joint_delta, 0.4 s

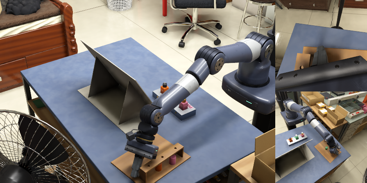R joints -6 83 20 16 43 -26, 861 126 27, 56 25 -79, 40 -92 -1, 0. Torso joints 432. Base. Camera 1508 997 1150, -50 -65 -57, -79 61 -1

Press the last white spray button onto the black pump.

R506453602525450467500 B500500500
